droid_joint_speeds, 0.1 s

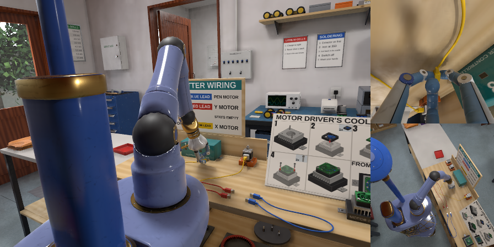R joints -22 45 -1 106 -44 21 56, 560 119 31, 31 -16 -94, 95 12 29, 12, tips 0 -2 140, 11 16 145, 18 -10 95. Torso joints 580. Base. Camera -386 -362 485, 83 51 -24, 51 -86 -6

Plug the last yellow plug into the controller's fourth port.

[-0.09, 0.08, -0.12, 0.03, -0.04, -0.16, 0.12, 1.00, 0.000, 0.000, 0.000, 0.000, 0.000, 0.000, 0.000, 0.000, 0.000, 0.000, 0.000, 0.000, 0.00]
